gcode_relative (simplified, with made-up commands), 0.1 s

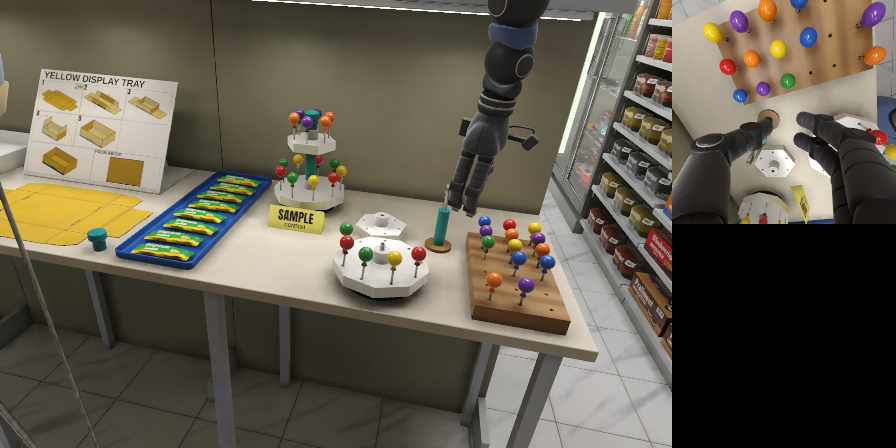R 338 -855 120, 10 1 -99, -72 69 -6, 28, tips 0 -26 177, 15 25 178, -15 24 178. Base. Camera -384 -432 464, 87 -19 -46, -19 -98 5

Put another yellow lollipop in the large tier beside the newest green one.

G91 G1 X-0.9 Y-14.3 Z-0.9 A0.6 B0.2 C-7.0 S28.0
